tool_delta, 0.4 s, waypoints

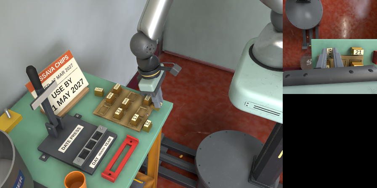R 60 717 646, 23 97 -11, -35 -2 -94, 15. Camera 767, 0 72 69, 100 0 0

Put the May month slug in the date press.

R474558460478501545485
